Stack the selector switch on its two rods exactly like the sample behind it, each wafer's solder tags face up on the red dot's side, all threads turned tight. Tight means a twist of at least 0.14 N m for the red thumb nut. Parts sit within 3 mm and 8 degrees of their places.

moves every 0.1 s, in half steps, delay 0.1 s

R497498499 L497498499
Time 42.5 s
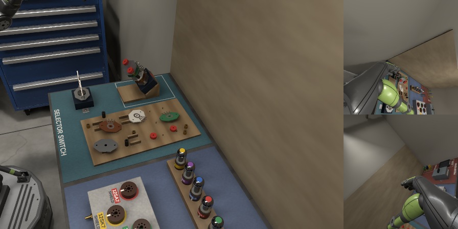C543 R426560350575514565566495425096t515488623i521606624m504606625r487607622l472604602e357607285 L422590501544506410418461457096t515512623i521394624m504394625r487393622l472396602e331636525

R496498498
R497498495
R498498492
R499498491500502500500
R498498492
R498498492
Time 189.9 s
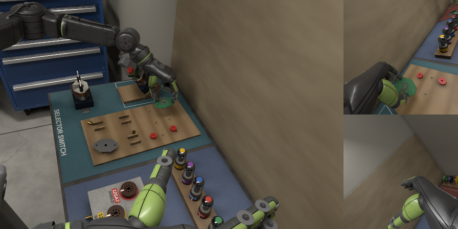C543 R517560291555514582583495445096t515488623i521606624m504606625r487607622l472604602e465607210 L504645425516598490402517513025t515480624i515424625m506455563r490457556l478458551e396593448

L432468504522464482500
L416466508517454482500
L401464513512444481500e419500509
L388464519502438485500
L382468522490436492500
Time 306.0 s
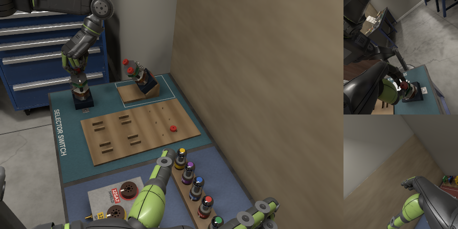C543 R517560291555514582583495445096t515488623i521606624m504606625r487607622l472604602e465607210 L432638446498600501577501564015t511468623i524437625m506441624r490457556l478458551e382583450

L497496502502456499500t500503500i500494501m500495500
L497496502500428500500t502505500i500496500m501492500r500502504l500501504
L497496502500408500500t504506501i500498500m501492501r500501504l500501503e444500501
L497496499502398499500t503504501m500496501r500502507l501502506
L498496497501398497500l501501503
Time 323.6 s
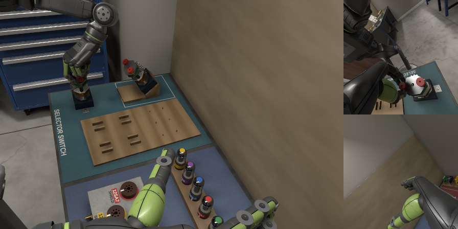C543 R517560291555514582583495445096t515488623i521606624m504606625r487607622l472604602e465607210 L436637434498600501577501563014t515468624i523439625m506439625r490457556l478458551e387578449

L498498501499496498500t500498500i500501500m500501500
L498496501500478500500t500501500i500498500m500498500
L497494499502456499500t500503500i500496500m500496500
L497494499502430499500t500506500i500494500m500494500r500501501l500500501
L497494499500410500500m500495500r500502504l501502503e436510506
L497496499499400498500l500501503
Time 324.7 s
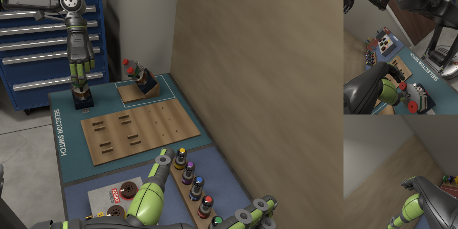C543 R517560291555514582583495445096t515488623i521606624m504606625r487607622l472604602e465607210 L436637433498600501455498589028t515475625i524432625m506432626r490460564l478460557e354588448

L498498497502398499500r500500502l501500501
L498498497502398499500l501500501e433536470
L498498497499402498500
L501498497499406498500
L499500498500410500500
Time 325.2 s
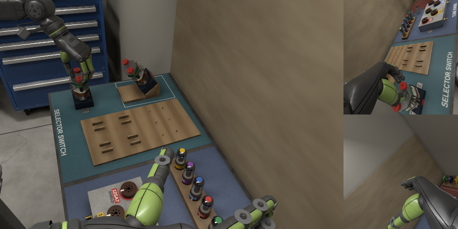C543 R517560291555514582583495445096t515488623i521606624m504606625r487607622l472604602e465607210 L436637433499600500402499518028t515475625i524432625m506432626r490460566l479461559e338595441

L502498499500410500500
L503498501500410500500
L503498501500408500500
L502498499500406500500
L502498499503400501500
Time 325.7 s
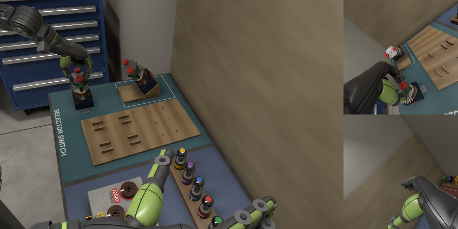C543 R517560291555514582583495445096t515488623i521606624m504606625r487607622l472604602e465607210 L437637432499600499421499439028t515475625i524432625m506432626r490460566l479461559e347590446

L501500502501398502500e620452528
L501502502501396502500
L501502502501402502500e619458508
L500504500501422502500
L498502501501446502500
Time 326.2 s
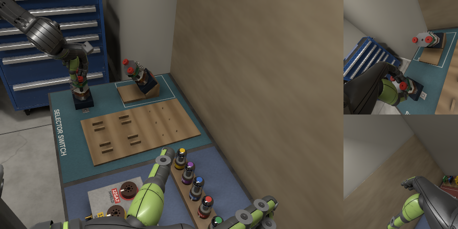C543 R517560291555514582583495445096t515488623i521606624m504606625r487607622l472604602e465607209 L437637433500600500498500400028t515475625i524432625m506432626r490460566l479461559e375580450

L497500499501472502500
hold
hold
hold
Lt500494500i500504501m500506500
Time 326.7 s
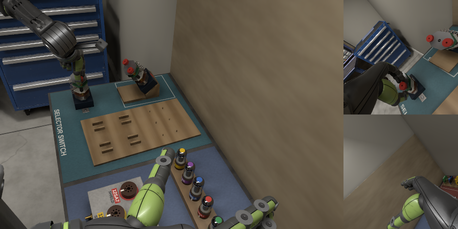C543 R517560291555514582583495445096t515488623i521606624m504606625r487607622l472604602e465606209 L437637433499600501517501401028t515475625i524432625m506432626r490460566l479461559e379580450

hold
Lt500494500i500505500m500506500
Lt500498499m500502499
Lt500492498i500505499m500504498r500500499l500500499
Lt501489496i499506498m499506497r500500497l500500497
L497498499499506498500t501490497i499505498
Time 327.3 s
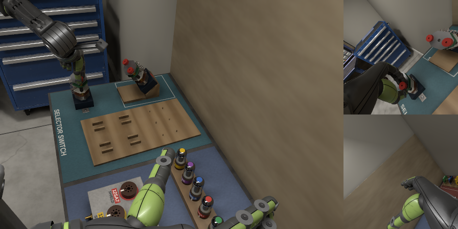C543 R517560291555514582583495445096t515488623i521606624m504606625r487607622l472604602e465607209 L437637433499600501516501401016t515469624i524438625m507438625r490460566l479460558e379580450

L497498499499524498500t501489497i499505498r500500497l501499498
L497498499500548500500t501489497m500506498r500500497l501499498
L497498499500576500500l501499498
L497498499500594500500t500489497r500500497l500500498
L497498499499602498500m500505498l500500498
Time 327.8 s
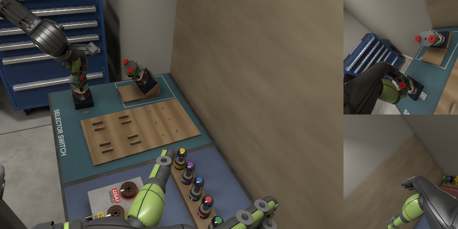C543 R517560291555514582583495445096t515488623i521606624m504606625r487607622l472604602e465607209 L437638433499600500474500404014t516468624i523438625m506439625r490460561l479459554e363584450

L497498499500602500500t500487496i499506498m500506498r500499497l500500498
L497498499500600500500t500485495i499507498l500499498e395544465
L497498499499594498500t500483495i499508498m500508497r500499498
L497498499499592498500t500484495r500499498l500499499
L498498501497592499500t500485495e466518483
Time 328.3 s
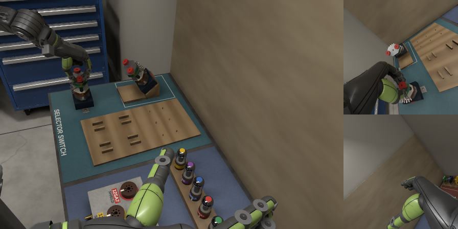C543 R517560291555514582583495445096t515488623i521606624m504606625r487607622l472604602e465607210 L437638433499600500408499461014t516467624i524438625m506438625r490459557l478459552e339594442

L500500500498590501500t499488496m500507497r500499499
L500500500498590501500t499489496i499507497r499498499
L498498501498592501500t499490497i499506498m500506498
L497498499499594498500
L497498499499598498500t500488496i498507498m500507497
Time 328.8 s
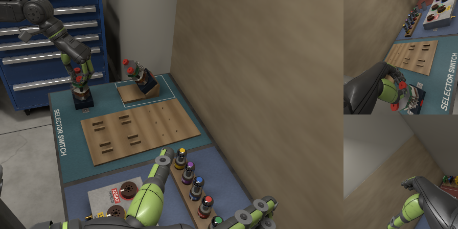C543 R517560291555514582583495445096t515488623i521606624m504606625r487607622l472604602e465607210 L436638433498600500410498543014t515467624i524438625m506438625r490457556l478458551e343592444

L498498501500602500500
L500498500500604500500
L499498498500604500500i499507498e593464519
L499498498500602500500
L498498501500602500500t501486496
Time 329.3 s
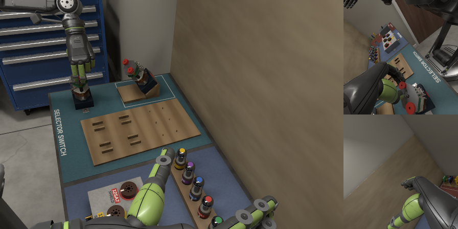C543 R517560291555514582583495445096t515488623i521606624m504606625r487607622l472604602e465607210 L436638433498600500481499598014t515468624i523439625m507438625r489457556l478458551e365583450

L498498501500604500500m499508497e592474501
L499498498500604500500
L499498498500594500500
L499498498501574502500
L497498499500552500500t500488496i499506498m500505498e534486494
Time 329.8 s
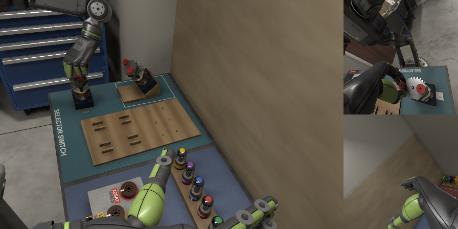C543 R517560291555514582583495445096t515488623i521606624m504606625r487607622l472604602e465607210 L437638434498600501566501575014t515468624i523439625m506439625r489457556l478458551e385579449

L497498499500524500500t500492498i500504499m500504499
hold
hold
L497496499t500495499i499502500m500502499
L497496499500496500500t500499500i499500500m500501500
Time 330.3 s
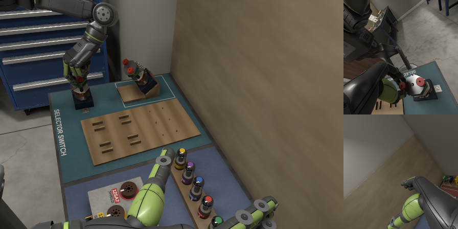C543 R517560291555514582583495445096t515488623i521606624m504606625r487607622l472604602e465607209 L437638434498600501577501564015t515469624i524439625m506439625r489457556l478458551e387578449

L497496499502480499500t500501500i500498500m500498500
L497494499502456499500t500503500i500496500m500496500
L497492499500430500500t500505500i500494500m500494500r500501501l500501501
L498494501499408498500t500505500m500495500r500501502l500500503
L497496499501400497500t500503500r500502506l500501504
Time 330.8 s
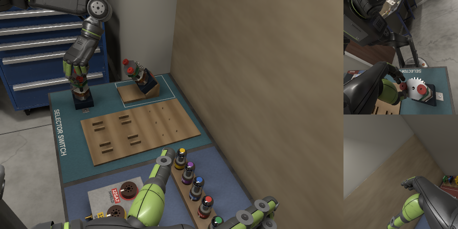C543 R517560291555514582583495445096t515488623i521606624m504606625r487607622l472604602e465607209 L437637434498600501538500593026t515474625i523433625m506433626r490458557l478459552e378580450

L497498499500398500500t500501500r500501504l501503504e416518500
L497498499500398500500r500501507l501502504
L496498498500398500500l501501503
L496498498502396499500r500501503
L498498497502398499500m501500500r500500501l500500502
